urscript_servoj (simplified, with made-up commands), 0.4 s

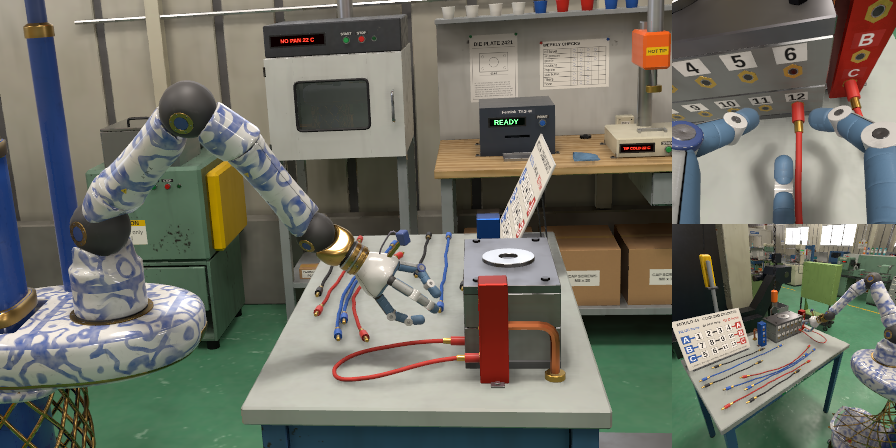R joints 34 43 36 116 21 -29 90, 670 -44 946, 80 -2 -60, -41 -75 -52, 48, tips 0 -32 146, 28 16 146, -28 16 146. Torso joints 558. Base. Camera 603 -1600 1525, -6 96 -26, 100 4 -6
servoj([0.5998, 0.7440, 0.6210, 2.0252, 0.3704, -0.4981, 1.5719])
rq_move(169)
set_thumb([0.000, -0.032, 0.146])
set_index([0.028, 0.016, 0.146])
set_middle([-0.028, 0.016, 0.146])
set_torso([0.558])
set_base([0.000, 0.000, 0.0000])

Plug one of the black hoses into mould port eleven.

servoj([0.2784, 0.5843, 0.2550, 1.9506, 0.5490, -0.1740, 1.1906])
rq_move(168)
set_thumb([0.000, -0.033, 0.147])
set_middle([-0.028, 0.016, 0.147])
set_base([0.000, 0.000, -0.0003])
